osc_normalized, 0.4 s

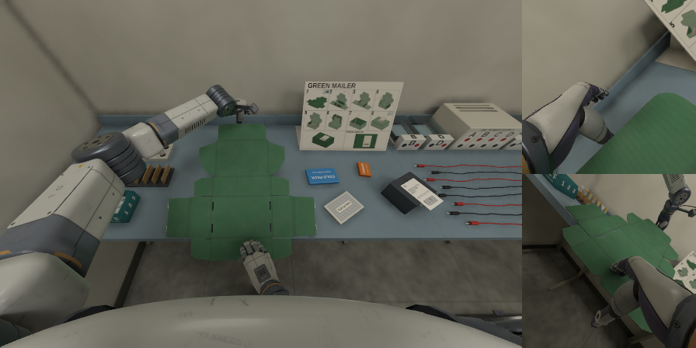R 261 33 -15, 33 16 -93, 83 42 37, 96, tips 15 -12 123, 21 104 125, 4 103 126, -12 106 122, -28 103 103. L 776 74 162, 18 -5 -98, -95 25 -19, 96, tips 15 12 123, 21 -106 124, 4 -106 125, -12 -107 122, -28 -101 104. Base. Head 0 52. Camera 125 0 636, 62 0 -79, 0 -100 0

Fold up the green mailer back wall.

[0.235, 0.116, 0.035, 0.049, -0.084, 0.002, -1.00, 0.000, 0.000, 0.000, 0.000, 0.000, 0.000, 0.002, 0.017, -0.006, 0.000, 0.000, 0.000, 0.000, 0.000, 0.000, -0.002, 0.000, 0.000, 0.000, 0.000, 0.000, -1.00, 0.000, 0.000, 0.000, 0.000, 0.000, 0.000, 0.000, 0.000, 0.000, 0.000, 0.000, 0.000, 0.000, 0.000, 0.000, 0.000, 0.000, 0.000, 0.000, 0.000]
